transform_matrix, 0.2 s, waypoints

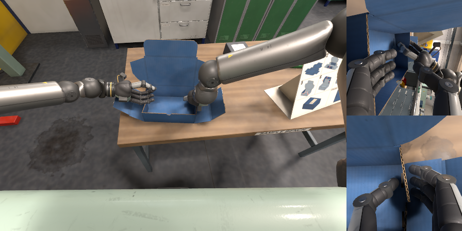R 569 -109 39, 54 0 -84, -1 -100 0, 18, tips 0 -19 144, 23 17 146, 0 17 147, -23 17 145. L 555 91 110, 16 -94 -29, -5 -30 95, 30, tips 0 25 145, 23 -22 147, 0 -23 146, -23 -25 147. Base. Head -1 58. Camera 119 0 610, 53 -1 -85, -1 -100 0
right matrix: 0.840 -0.014 0.543 0.569 -0.015 -1.000 -0.004 -0.109 0.543 -0.005 -0.840 0.039; gripper: 0.018; thumb: 0.000 -0.019 0.144; index: 0.023 0.017 0.146; middle: 0.000 0.017 0.147; ring: -0.023 0.017 0.145
left matrix: 0.986 -0.052 0.159 0.555 0.136 -0.301 -0.944 0.091 0.097 0.952 -0.290 0.110; gripper: 0.030; thumb: 0.000 0.025 0.145; index: 0.023 -0.022 0.147; middle: 0.000 -0.023 0.146; ring: -0.023 -0.025 0.147
base: 0.000 0.000 0.000
head: -0.010 1.007

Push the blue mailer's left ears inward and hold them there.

right matrix: 0.840 -0.014 0.542 0.571 -0.015 -1.000 -0.003 -0.109 0.542 -0.005 -0.841 0.037; gripper: 0.021; thumb: 0.000 -0.021 0.144; index: 0.023 0.018 0.146; middle: 0.000 0.019 0.147; ring: -0.023 0.023 0.146
left matrix: 0.988 -0.034 0.150 0.556 0.134 -0.283 -0.950 0.093 0.075 0.958 -0.275 0.095; index: 0.023 -0.048 0.147; ring: -0.023 -0.030 0.147
